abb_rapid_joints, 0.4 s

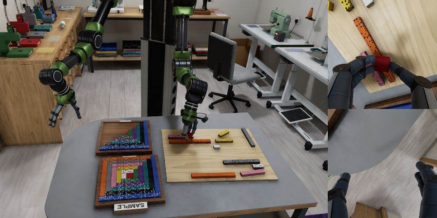R joints -9 46 39 14 -110 22, 685 -98 97, 20 2 -98, 96 -22 19, 126, tips 0 -75 146, 12 74 147, -12 74 147. L joints 34 7 97 19 -78 142, 469 461 81, -15 2 -99, 99 -6 -15, 25, tips 0 21 145, 12 -21 146, -12 -21 147. Torso joints 732. Base. Camera 1437 773 828, -77 -36 -52, -45 89 4
T_ROB_R: MoveAbsJ [-9.2,45.5,39.4,14.2,-110.2,22.4], vmax, fine, tool0;
T_ROB_R: g_MoveTo 126.1;
T_ROB_R: Set_thumb [0.0,-74.9,145.6];
T_ROB_R: Set_index [11.5,73.6,146.7];
T_ROB_R: Set_middle [-11.5,73.6,146.7];
T_ROB_L: MoveAbsJ [34.4,6.8,97.3,18.7,-78.5,142.5], vmax, fine, tool0;
T_ROB_L: g_MoveTo 25.2;
T_ROB_L: Set_thumb [0.0,21.1,145.0];
T_ROB_L: Set_index [11.5,-21.3,146.4];
T_ROB_L: Set_middle [-11.5,-21.3,146.5];
Set_torso [732.5];
Set_base [0.0,0.0,0.0];

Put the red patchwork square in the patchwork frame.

T_ROB_L: MoveAbsJ [14.5,7.0,97.1,19.0,-83.2,137.4], vmax, fine, tool0;
T_ROB_L: g_MoveTo 10.3;
T_ROB_L: Set_thumb [0.0,13.2,142.6];
T_ROB_L: Set_index [11.5,-15.4,145.0];
T_ROB_L: Set_middle [-11.5,-14.3,144.6];
Set_base [0.1,0.0,0.0];
